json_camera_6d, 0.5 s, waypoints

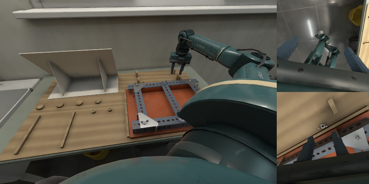R 240 -126 683, 0 73 68, 99 11 -12, 42. L -441 222 44, 0 73 69, 22 -67 71, 110. Base. Head -39 43. Camera 481, 0 -73 -68
{"right": {"position": [0.240, -0.126, 0.683], "rotation": [0.163, -0.670, 0.724, 0.987, 0.111, -0.120], "gripper": 0.042}, "left": {"position": [-0.441, 0.222, 0.044], "rotation": [-0.976, -0.152, 0.156, 0.218, -0.670, 0.710], "gripper": 0.110}, "base": [0.000, 0.000, 0.000], "head": [-0.680, 0.750]}

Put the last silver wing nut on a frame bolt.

{"right": {"position": [0.240, -0.072, 0.733], "rotation": [0.155, -0.674, 0.722, 0.988, 0.106, -0.114], "gripper": 0.042}, "left": {"position": [-0.441, 0.222, 0.044], "rotation": [-0.976, -0.153, 0.156, 0.218, -0.670, 0.710], "gripper": 0.110}, "base": [0.000, 0.000, 0.000], "head": [-0.680, 0.750]}
